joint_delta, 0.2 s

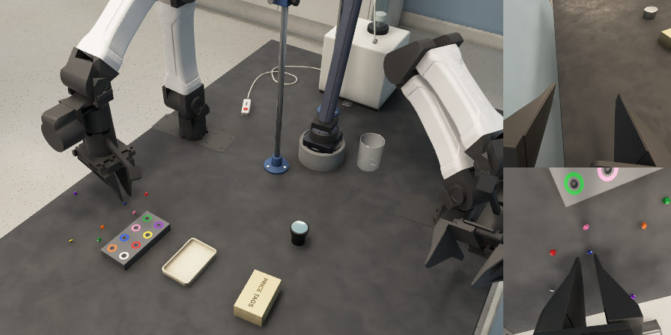R joints -8 0 127 53 89 98, 324 -290 28, 1 1 -100, 96 -27 1, 18. L joints -52 -59 173 23 34 118, 282 318 111, 89 -21 -41, -36 -87 -33, 75. Camera 846 270 732, -67 -35 -66, -47 88 1

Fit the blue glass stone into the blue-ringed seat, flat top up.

R500503502503493529500
